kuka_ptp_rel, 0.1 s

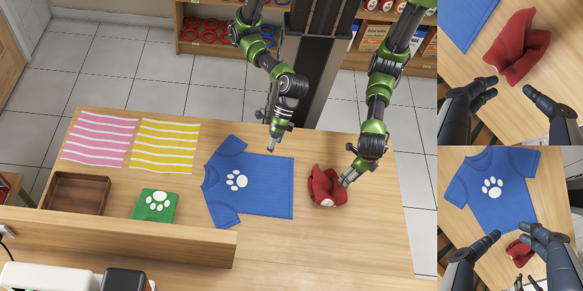R joints -26 -25 132 -28 -78 -135, 336 -151 232, -1 0 -100, -94 34 0, 29, tips 0 -24 146, 12 22 147, -12 22 147. L joints -16 -7 101 -15 -112 -39, 398 133 120, 17 -22 -96, -59 76 -28, 40, tips 0 30 145, 12 -28 146, -12 -28 147. Torso joints 788. Base. Camera 1114 -333 1356, -56 0 -83, -6 100 4

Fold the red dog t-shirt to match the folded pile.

R: PTP_REL {A1 -0.09, A2 -0.05, A3 -0.05, A4 -0.05, A5 0.04, A6 0.13}
R: GRIP(29.7)
L: PTP_REL {A1 -0.05, A2 -0.06, A3 0.03, A4 -1.89, A5 0.63, A6 -4.33}
L: GRIP(40.7)
